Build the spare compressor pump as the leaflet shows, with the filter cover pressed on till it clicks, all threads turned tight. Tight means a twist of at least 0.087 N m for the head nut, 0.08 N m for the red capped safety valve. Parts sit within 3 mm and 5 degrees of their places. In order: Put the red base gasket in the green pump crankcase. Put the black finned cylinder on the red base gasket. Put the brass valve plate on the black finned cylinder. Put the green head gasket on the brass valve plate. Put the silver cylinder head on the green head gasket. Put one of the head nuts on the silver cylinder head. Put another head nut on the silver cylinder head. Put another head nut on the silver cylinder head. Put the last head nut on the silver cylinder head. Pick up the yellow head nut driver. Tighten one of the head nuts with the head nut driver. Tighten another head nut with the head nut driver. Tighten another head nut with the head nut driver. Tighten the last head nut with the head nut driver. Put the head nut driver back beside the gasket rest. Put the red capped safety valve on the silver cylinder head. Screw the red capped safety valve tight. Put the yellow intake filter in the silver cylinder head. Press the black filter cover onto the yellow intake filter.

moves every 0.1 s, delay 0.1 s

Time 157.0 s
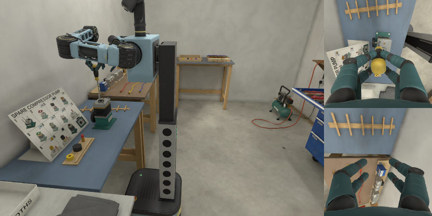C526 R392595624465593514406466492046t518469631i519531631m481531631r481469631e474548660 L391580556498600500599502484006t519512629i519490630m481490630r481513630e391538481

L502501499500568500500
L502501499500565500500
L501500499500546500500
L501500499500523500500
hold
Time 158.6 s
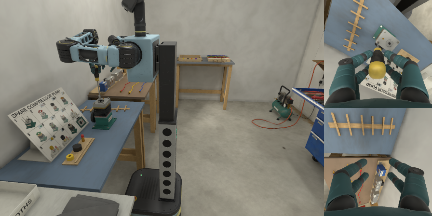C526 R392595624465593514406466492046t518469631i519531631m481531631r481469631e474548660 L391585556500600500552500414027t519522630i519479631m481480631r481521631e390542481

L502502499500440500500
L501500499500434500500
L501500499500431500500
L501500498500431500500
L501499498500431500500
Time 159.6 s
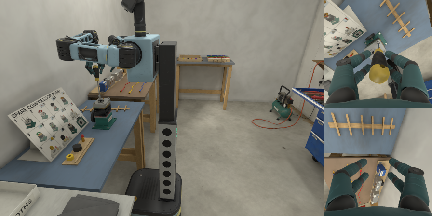C526 R392595624465593514406466492046t518469631i519531631m481531631r481469631e474548660 L391586556500600500557500582029t518523631i519477631m481477631r481523631e390540480

L501499499500431500500
L502500498500431500500
L501500498500431500500
L501500499500431500500
L501499499500430500500e502489500
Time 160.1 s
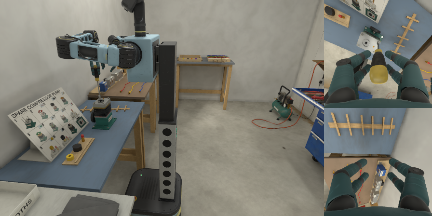C526 R392595624465593514406466492046t518469631i519531631m481531631r481469631e474548660 L391586556500600500455500589029t518523631i519477631m481477631r481523631e390538480

L501498499500430500500
L501496498500431500500
L501493498500431500500
L501491498500431500500
L501490499500431500500
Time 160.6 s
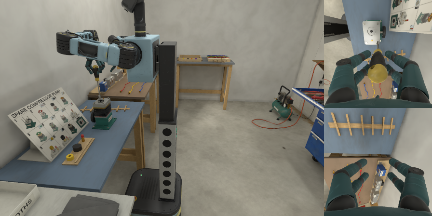C526 R392595624465593514406466492046t518469631i519531631m481531631r481469631e474548660 L391585556500600500400500502029t518523631i519477631m481477631r481523631e391533479

L501490499500431500500
L501492499500431500500
L501494499500435500500
L502497498501455500500
L501498498501478500500
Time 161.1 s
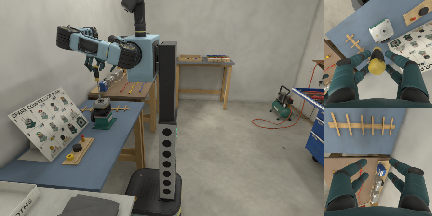C526 R392595624465593514406466492046t518469631i519531631m481531631r481469631e474548660 L391582556500600500450500414029t518523631i519477631m481477631r481523631e393528480

hold
hold
hold
L502500499500500500500t500496500i500504500m500504500r500495500
L502500499500499500500
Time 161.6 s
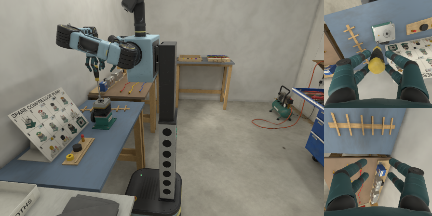C526 R392595624465593514406466492046t518469631i519531631m481531631r481469631e474548660 L391581556500600500467500405029t518522631i519477631m481477631r481523631e393527479

Lt500496500i500504500m500504500
Lt500496500i500504500m500504500r500495500
Lt500496500i500504500m500504500r500495500
Lt500496500i500504500m500504500r500495500
Lt500496500i500504500m500504500r500495500
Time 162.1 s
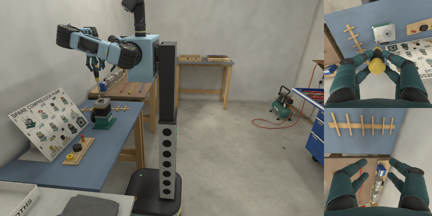C526 R392595624465593514406466492046t518469631i519531631m481531631r481469631e474548660 L391581556500600500468500405016t518516631i519484631m481484631r481515631e393527479

L501499499500501500500t500496500i500504500m500504500r500495500
L501499499500507500500t500496500i500499500m500504500r500501500
L501499499500515500500i500499500m500504500r500501500
L501500498500527500500t500499499i500505498m500503499r500495498
L501500498500537500500t500497498i500510497m500507497r500488496
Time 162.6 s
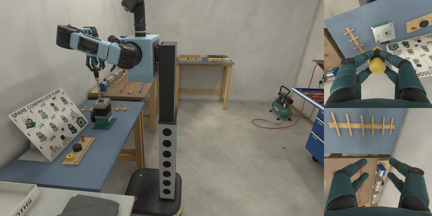C526 R392595624465593514406466492046t518469631i519531631m481531631r481469631e474548660 L391581556500600500457500410010t518511631i519484631m481488631r481514631e393527480

L501499498500549500500t500494497i500515495m500511495r500485494
L501499499500559500500i500512495
L501499499500565500500r500488495
L501499499501567501500
L501499499500567501500
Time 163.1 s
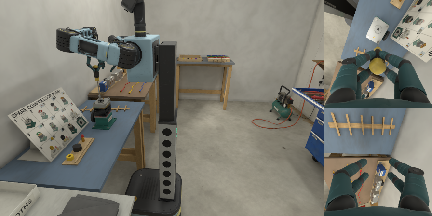C526 R392595624465593514406466492046t518469631i519531631m481531631r481469631e474548660 L391581556500600500404500471005t519509630i519488630m481490630r481511631e392530480

L502499498500567500500
L502499499500567500500
L501499498500567500500
L501499499500567500500
L501499498500567500500
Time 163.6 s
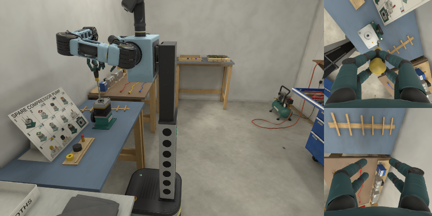C526 R392595624465593514406466492046t518469631i519531631m481531631r481469631e474548660 L391581556500600500427500568005t519509630i519488630m481490630r481511631e391534480

L501499499500567500500
L501499499501567500500
L501499499501567500500
L501499498501567501500
L502499498500567501500
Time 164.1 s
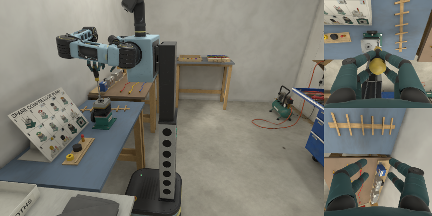C526 R392595624465593514406466492046t518469631i519531631m481531631r481469631e474548660 L391581556501600500522500597005t519509630i519488630m481490630r481511631e391537480

L502499498500567501500
L501499499500567500500
L501499499500567500500
L501499498500567500500
L501499498500567500500
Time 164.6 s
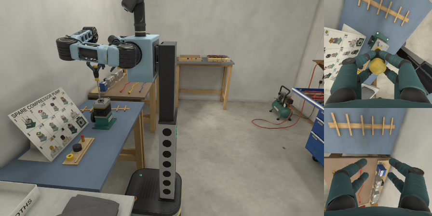C526 R392595624465593514406466492046t518469631i519531631m481531631r481469631e474548660 L391581556500600500592500540005t519509630i519488630m481490630r481511631e390540481

L501499498500567500500
L501499499500567500500
L501499499500567500500e500497499
L501499499500567500500e501491499
L501499498500567500500
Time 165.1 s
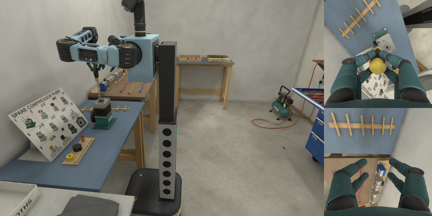C526 R392595624465593514406466492046t518469631i519531631m481531631r481469631e474547660 L391581556500600500574500432005t519509630i519488630m481490630r481511631e390541481

L501499498500563500500
L501499499500544500500
L501499499500522500500
hold
Lt500498500i500507498m500505498r500491497
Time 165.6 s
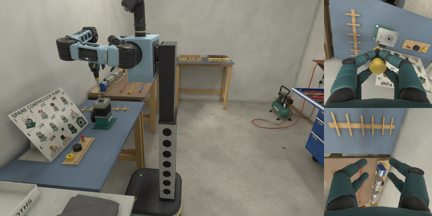C526 R392595624465593514406466492046t518469631i519531631m481531631r481469631e474548660 L391581556500600500512500401005t519509630i519488630m481490630r481511631e390540481

hold
Li500505498m500504498r500493497
Lt500499499i500502499m500501499r500497499
L501500499t500501500i500499500m500499500r500501500
L501502499t500503500i500497500m500497500r500503500
L501505499500498500500t500505500i500496500m500496500r500505500
L501508498500493500500t500512500i500490499m500489500r500511499
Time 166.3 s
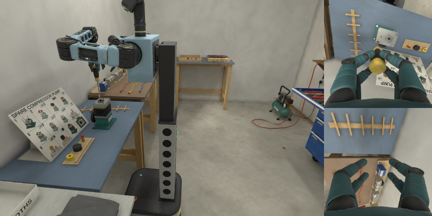C526 R392595624465593514406466492046t518469631i519531631m481531631r481469631e474548660 L391582556500600500512500401009t519511630i519486631m481488630r481513631e390540481

L501510498500485500500t500510501i500491500m500490501r500510500
L501510498500474501500i500495500m500494501r500506500
L501508498500463501500
L502505499501451500500
L502502499501441500500
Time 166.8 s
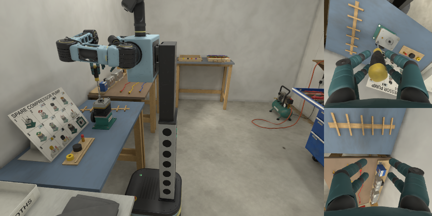C526 R392595624465593514406466492046t518469631i519531631m481531631r481469631e474548660 L391585556500600500534500406029t519522631i519477631m481478631r481523631e390541481

L501500499500435500500
L501499498500433500500
L501499499500433500500
L501500499500433500500
L501500499500433500500
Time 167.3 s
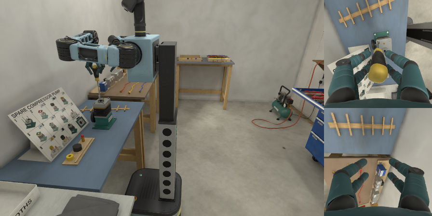C526 R392595624465593514406466492046t518469631i519531631m481531631r481469631e474548660 L391586556500600500598500482029t519522631i519477631m481478631r481523631e390540480

L501499498500433500500
L501499498500433500500
L501499498500433500500
L501500499500433501500e501492500
L501500499500433501500
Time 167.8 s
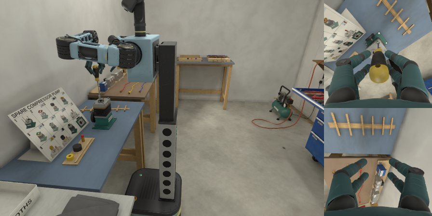C526 R392595624465593514406466492046t518469631i519531631m481531631r481469631e474548660 L391586556501600500565500576029t519522631i519477631m481478631r481523631e390538480

L501499499500433500500
L502499498500433500500
L501499499500433500500
L501499499500433500500
L501499499500433500500
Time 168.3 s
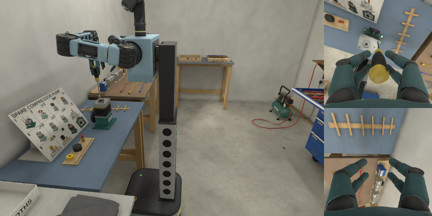C526 R392595624465593514406466492046t518469631i519531631m481531631r481469631e474547660 L391586556500600500466500594029t519522631i519477631m481478631r481523631e391535480

L501500498500433500500
L501498498500433500500
L501496499500433500500e503488500
L501494499500433500500e504486501
L501492499500433500500
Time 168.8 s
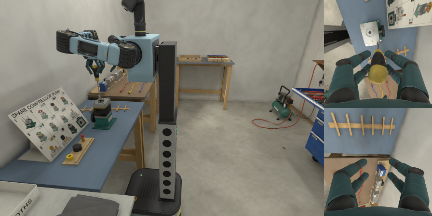C526 R392595624465593514406466492046t518469631i519531631m481531631r481469631e474547660 L391586556500600500402500518029t519522631i519477631m481478631r481523631e392532479

L501490499500433500500
L501490498500433500500
L501492498500433500500
L502494498500437500500
L501496499500456500500
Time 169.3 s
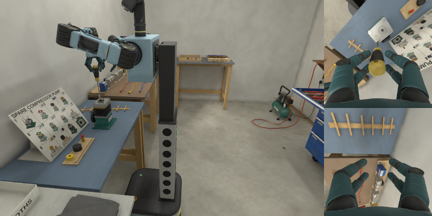C526 R392595624465593514406466492046t518469631i519531631m481531631r481469631e474548660 L391582556500600500435500424029t519522631i519477631m481478631r481523631e394525480

hold
hold
hold
hold
Lt500495500i500504500m500505500r500495500
L502500498500499500500
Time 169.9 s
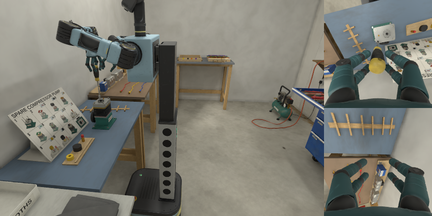C526 R392595624465593514406466492046t518469631i519531631m481531631r481469631e474548660 L391581556500600500469500405029t519522631i519477631m481478631r481523631e394523480

Lt500495500i500504500m500505500r500495500
Lt500495500i500504500m500505500r500495500
L501499499t500495500i500504500m500505500r500495500
Lt500495500i500504500m500505500r500495500
Lt500495500i500504501m500505500r500495500
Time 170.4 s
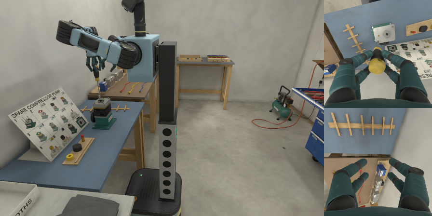C526 R392595624465593514406466492046t518469631i519531631m481531631r481469631e474548660 L391581556500600500469500405015t519514631i519483631m481485631r481516631e394523480

L501500499501501500500i500501501m500504500r500499500
L501500498501507500500t500498499i500504499m500505498r500495498
L501500498500515500500t500496498i500509496m500509496r500490496
L501500498500527500500t500494496i500513494m500512494r500487494
L501499499500537500500i500511495
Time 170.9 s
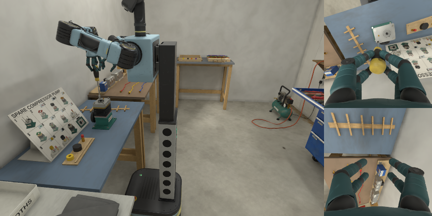C526 R392595624465593514406466492046t518469631i519531631m481531631r481469631e474548660 L391581556500600500462500408008t519510631i519485631m481489631r481513631e394523479

L501499499500549500500
L501499499500559500500
L501499499500564500500
L501499498500566501500
L501499498501567501500m500509496
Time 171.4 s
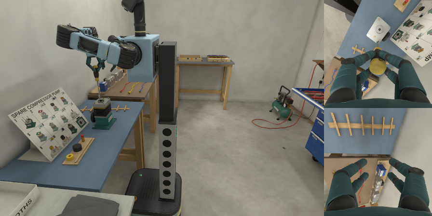C526 R392595624465593514406466492046t518469631i519531631m481531631r481469631e474548660 L391582556501600500408500460006t519509629i519487630m481491630r481512630e393527480

L501499498500567500500
L502499499500567500500
L502499499500567500500
L502499499500567500500
L501499499500567500500
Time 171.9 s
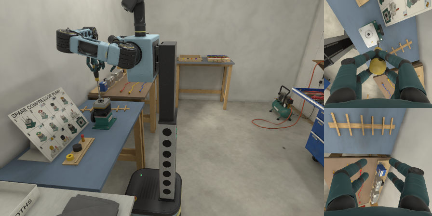C526 R392595624465593514406466492046t518469631i519531631m481531631r481469631e474548660 L391582556500600500419500559006t519509629i519487630m481491630r481512630e392532480

L501499498500567501500
L501499498501567501500
L501499498501567500500
L501499498500567500500
L501499499500567500500
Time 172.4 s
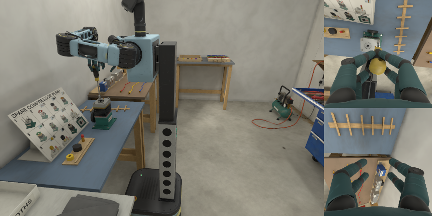C526 R392595624465593514406466492046t518469631i519531631m481531631r481469631e474548660 L391582556500600500510500599006t519509629i519487630m481491630r481512630e391535480

L501499499500567500500
L501499499500567500500
L501499498500567500500
L502499499501567500500
L501499498501567500500
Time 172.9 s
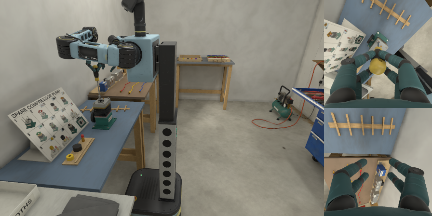C526 R392595624465593514406466492046t518469631i519531631m481531631r481469631e474548660 L391582556500600500591500541005t519509629i519487630m481491630r481512630e390538481

L501499498500567500500t499496499
L501499498500567501500
L502499499500567500500
L501499499500567500500
L501499499500567500500
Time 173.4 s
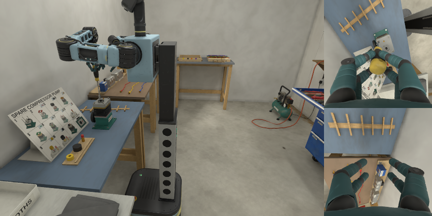C526 R392595624465593514406466492046t518469631i519531631m481531631r481469631e474548660 L391582556500600500581500442006t519509630i519487630m481491630r481512630e390541481

L501499499500563500500
L501499498500544500500
hold
hold
Lt500499500i500505498m500505498r500492497
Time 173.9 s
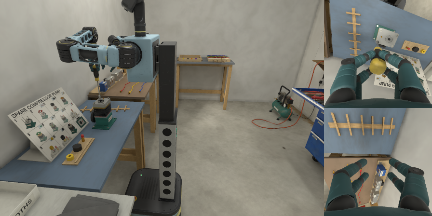C526 R392595624465593514406466492046t518469631i519531631m481531631r481469631e474548660 L391582556500600500515500401006t519509630i519487630m481491630r481512630e390542481

hold
Li500504499m500504499r500494498
Lt500499499i500502499m500502499r500498499
L501500499t500501500i500499500m500499500r500501500
L501502499t500503500i500497500m500497500r500503500
L502505499500499500500t500505500i500495500m500495500r500504500
L502508499500493500500t499512500i500490500m500488500r500510500
